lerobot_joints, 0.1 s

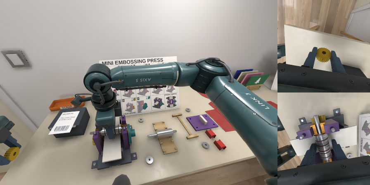R joints 97 7 -88 100 -82 92 0, 359 55 979, 0 0 -100, 100 5 0, 44. L joints 130 89 -125 124 93 -93 -52, 333 383 951, 1 0 -100, 100 5 1, 37. Torso joints 360. Base. Head -8 35. Camera 117 -12 1305, 81 -11 -57, -14 -99 0
{"right_j1.pos": 97.3, "right_j2.pos": 6.8, "right_j3.pos": -87.8, "right_j4.pos": 99.9, "right_j5.pos": -82.2, "right_j6.pos": 91.7, "right_j7.pos": 0.5, "right_grip.pos": 40, "left_j1.pos": 129.8, "left_j2.pos": 89.1, "left_j3.pos": -125.3, "left_j4.pos": 124.0, "left_j5.pos": 92.8, "left_j6.pos": -92.9, "left_j7.pos": -52.2, "left_grip.pos": 34, "t1.pos": 360.0, "forward.pos": 0.0, "left.pos": 0.0, "turn_left.pos": 0.0, "pan.pos": -8.0, "tilt.pos": 34.9}

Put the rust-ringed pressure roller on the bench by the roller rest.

{"right_j1.pos": 97.1, "right_j2.pos": 7.2, "right_j3.pos": -87.7, "right_j4.pos": 100.3, "right_j5.pos": -82.4, "right_j6.pos": 91.4, "right_j7.pos": 0.5, "right_grip.pos": 3, "left_j1.pos": 129.8, "left_j2.pos": 89.1, "left_j3.pos": -125.3, "left_j4.pos": 124.0, "left_j5.pos": 92.8, "left_j6.pos": -92.9, "left_j7.pos": -52.1, "left_grip.pos": 0, "t1.pos": 360.0, "forward.pos": -0.2, "left.pos": -0.1, "turn_left.pos": 0.0, "pan.pos": -8.0, "tilt.pos": 34.8}
